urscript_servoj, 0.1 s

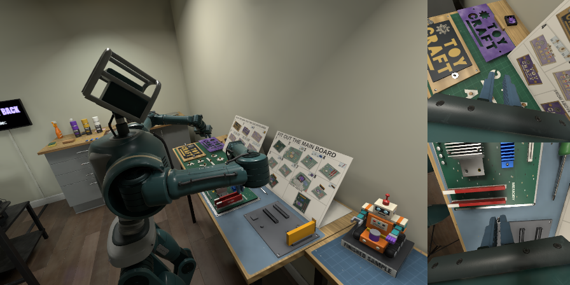R joints 91 19 -101 96 -90 80 -23, 435 -31 98, 0 -1 -100, 99 17 -1, 8. L joints 116 79 -123 105 -130 74 85, 489 531 188, 42 52 -75, 77 -63 -1, 18. Torso joints 438. Base. Camera 110 -732 643, 29 89 -36, 92 -36 -13
servoj([1.5868, 0.3301, -1.7695, 1.6742, -1.5740, 1.3896, -0.3975]) # right
rq_move(237) # right
servoj([2.0224, 1.3770, -2.1479, 1.8376, -2.2605, 1.2929, 1.4773]) # left
rq_move(214) # left
set_torso([0.438])
set_base([0.000, 0.000, 0.0000])

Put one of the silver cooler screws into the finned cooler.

servoj([1.5913, 0.1942, -1.7599, 1.6295, -1.5598, 1.3923, -0.4207]) # right
rq_move(255) # right
servoj([2.0239, 1.3779, -2.1470, 1.8373, -2.2588, 1.2936, 1.4746]) # left
set_torso([0.437])
set_base([0.000, 0.000, -0.0003])
